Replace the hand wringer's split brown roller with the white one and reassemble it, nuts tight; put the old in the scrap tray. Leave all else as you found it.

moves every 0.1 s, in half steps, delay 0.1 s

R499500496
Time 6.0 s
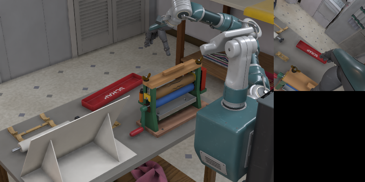C530 R521677651499600500431500572096t515488623i521606624m504606625r487607622l472604602e610664656

hold
Ri501500500r500489501l500498501
Ri502500500m501500500r500458494l502476507
R501498498i502500500m502500500r502437467l506446496
Rm502500500r503450448l507439468
Rr502477457l505462455
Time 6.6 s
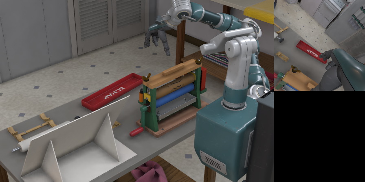C530 R521677651499600500431500572096t515488623i523605624m505606625r488550602l476562605e610664656

Rl501489465
Rl500500486
Ri500498501r500501495l500501494
R499496496t500506501i500491501m500494500
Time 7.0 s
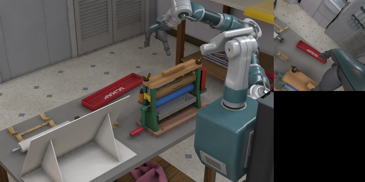C530 R521677651499600500431500572096t515488623i523605624m506606625r490539570l478538563e610664656

R499490496t500511501i500486501m500488500
R499488496t500511501i501488500m500488500
Rt500512500i501490500m500488500
Rt500513500i500489500m500488500
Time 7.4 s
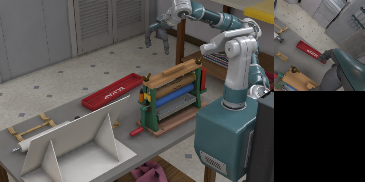C530 R521676651499600500431500572078t515499624i524591625m506594625r490540566l478539560e609664656

Rt500512500i500488500m500488500
Rt500512500i500490500m500488500
Rt500509500i500497500m500496500r500500499l501500499
Rt502529494i499487498m500487497r500500497l501500497
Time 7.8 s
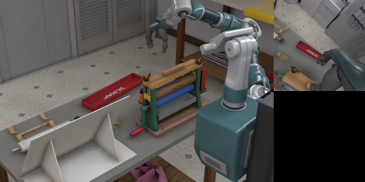C530 R521676651499600500431500572052t515512624i524578626m506581625r490540566l478539560e609664656

R500498494t500501500i500499500m500498500r501500500l501500500
Rt501510498i499493499m500492499r501500500l500501500
R500498494t499488502i500505500m500504501r500500501l500500501
Ri500504500r499500501
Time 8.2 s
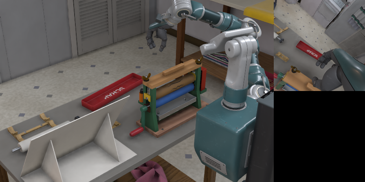C530 R521675651499600500431500572033t516525623i523572625m506574625r491540565l479539559e609664656

hold
hold
hold
R499492496e502496501
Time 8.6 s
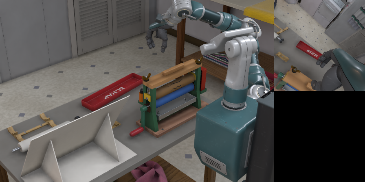C530 R521675651499600500431500572043t515518624i523576625m506577625r490540566l479539559e609664656

R499482496e502486501
R499472496e502474501
R501462496e502464501
R501452498e502456500
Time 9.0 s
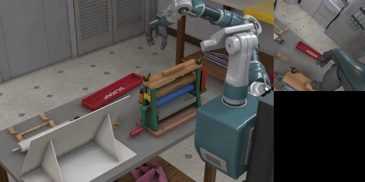C530 R521671651499600500431500572043t515518624i523576625m506577625r490540566l479539559e609660656

R501444498e500452498
R499444496e500454498
R499452496e500458500
R499458496e500462502
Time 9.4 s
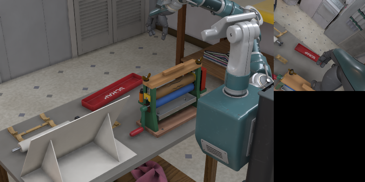C530 R521661651499600500431500572043t515518624i523576625m506577625r490540566l479539559e609651656

R501458498e502460501
R501458496e502460501
R501456496e502458501
R499454496e502456501
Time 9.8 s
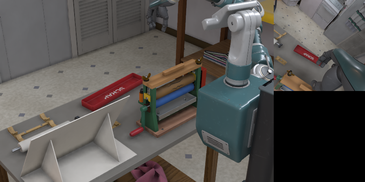C530 R521652651499600500431500572043t515518624i523576625m506577625r490540566l479539559e609642656

R499452496e502454501
R499452496e502456501
R499454496e502456501
R499452496e502456500
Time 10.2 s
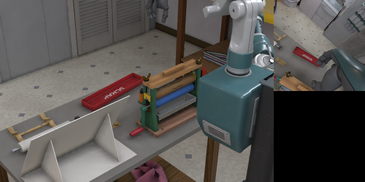C530 R521643651499600500431500572043t515518624i523576625m506577625r490540566l479539559e609633656

R501456496e502460500
R501460496e502464501
R501460498e502462501
R500458498e502460501
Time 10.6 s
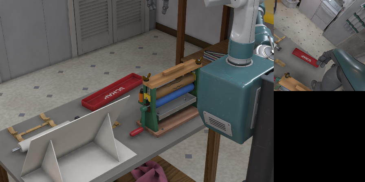C530 R521634651499600500431500572043t515518624i523576625m506577625r490540566l479539559e609624656

R499456496e502458501
R499456494e500458502
R501460496e502460501
R501468496e505466503
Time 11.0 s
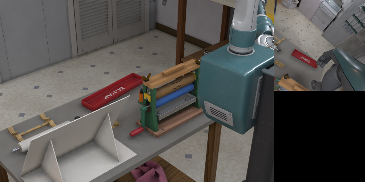C530 R521625651499600500431500572043t515518624i523576625m506577625r490540566l479539559e609615656

R501480498e505480503
hold
R499498496
hold
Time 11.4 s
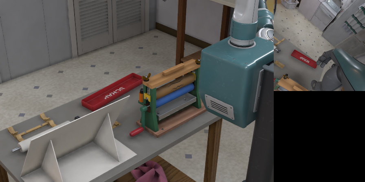C530 R521622651499600500431500572043t515518624i523576625m506577625r490540566l479539559e609610656

hold
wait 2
B495497499
B483492498
B467484497
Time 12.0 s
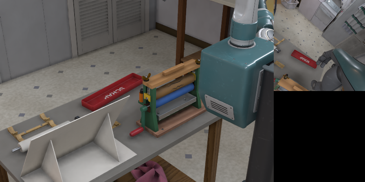C530 R521622651499600500431500572043t515518624i523576625m506577625r490540566l479539559e610610656

B454479496
B449476495
B451477494
B461481496
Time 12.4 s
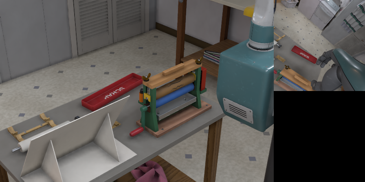C530 R540622645499600500431500573043t515518624i523576625m506577625r490540566l479539559e628610649

B476489498
hold
hold
hold
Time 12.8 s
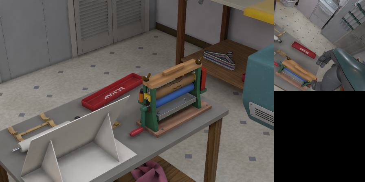C530 R554622641499600500432499573044t515518624i523576625m506577625r490540566l479539559e640610645

hold
hold
hold
hold
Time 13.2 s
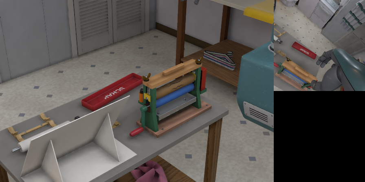C530 R551622642499600499432500573044t515518624i523576625m506577625r490540566l479539559e639610645

hold
hold
hold
hold
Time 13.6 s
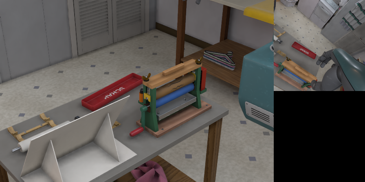C530 R551622642499600500432500573044t515518624i523576625m506577625r490540566l479539559e640610645

R500500494
R495502489495500503500
R487506483489498507500
R479510474482496511500
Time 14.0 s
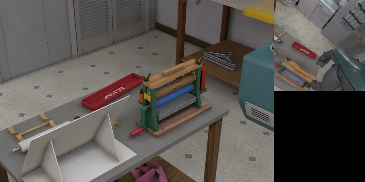C530 R551623640498600497432501573044t515518624i523576625m506577625r490540566l479539559e640611645

R473514466474496513500e503514505
R468514456465496517500e505514505
R464512447458496521500e504522507
R461508438448498523500e502528510
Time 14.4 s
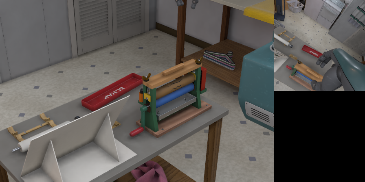C530 R545625634490598481430506571044t515518624i523576625m506577625r490540566l479539559e640613646

R458502430438500524500e502530510
R457492426430502526500e505534511
R458478426420504526500e505540511
R462460431411508525500e507542511
